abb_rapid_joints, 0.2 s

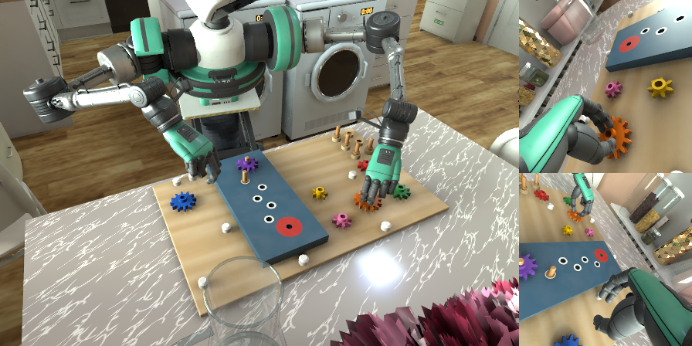R joints 93 59 -65 117 83 -69 12, 522 -127 904, 0 0 -100, 71 71 0, 27, tips 15 26 124, 24 68 125, 6 68 125, -10 40 66, -21 39 60. L joints -51 117 55 93 113 -40 -21, 608 282 809, 0 0 -100, -77 64 1, 15, tips 15 -32 124, 24 -61 125, 6 -62 125, -10 -40 65, -21 -39 59. Torso joints 135. Base. Camera 1172 -166 1447, -74 20 -65, 27 96 0
T_ROB_R: MoveAbsJ [92.7,59.5,-64.6,117.2,83.2,-68.8,11.6], vmax, fine, tool0;
T_ROB_R: g_MoveTo 27.4;
T_ROB_R: Set_thumb [14.9,25.8,124.3];
T_ROB_R: Set_index [23.6,68.3,125.3];
T_ROB_R: Set_middle [6.4,68.1,125.2];
T_ROB_R: Set_ring [-9.8,40.4,66.3];
T_ROB_R: Set_little [-21.1,39.4,59.7];
T_ROB_L: MoveAbsJ [-51.2,117.2,55.0,92.7,113.0,-40.2,-21.5], vmax, fine, tool0;
T_ROB_L: g_MoveTo 14.9;
T_ROB_L: Set_thumb [15.5,-31.8,123.9];
T_ROB_L: Set_index [23.6,-61.2,124.9];
T_ROB_L: Set_middle [6.2,-62.1,124.8];
T_ROB_L: Set_ring [-9.7,-40.5,65.0];
T_ROB_L: Set_little [-21.5,-39.2,58.7];
Set_torso [134.8];
Set_base [0.0,0.0,0.0];

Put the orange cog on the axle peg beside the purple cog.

T_ROB_R: g_MoveTo 27.6;
T_ROB_R: Set_thumb [15.1,26.0,124.3];
T_ROB_R: Set_middle [6.4,67.8,125.1];
T_ROB_R: Set_ring [-9.8,39.7,65.6];
T_ROB_R: Set_little [-21.7,39.4,58.9];
T_ROB_L: MoveAbsJ [-50.3,117.1,55.2,93.2,112.9,-41.1,-21.1], vmax, fine, tool0;
T_ROB_L: g_MoveTo 0.0;
T_ROB_L: Set_thumb [15.9,-39.7,122.0];
T_ROB_L: Set_index [22.9,-57.9,123.8];
T_ROB_L: Set_middle [5.8,-58.9,123.4];
T_ROB_L: Set_ring [-9.7,-40.3,62.0];
T_ROB_L: Set_little [-20.4,-39.2,56.4];
Set_base [0.0,0.1,0.0];
